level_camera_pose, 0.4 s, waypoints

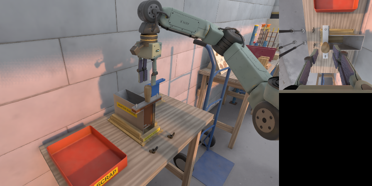R 34 240 603, 0 100 0, -71 0 71, 44. Base. Camera 527, 0 45 89, 100 0 0
R508560401500600500429500571044 B500500500

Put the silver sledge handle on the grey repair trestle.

R508572401500600500429500571044
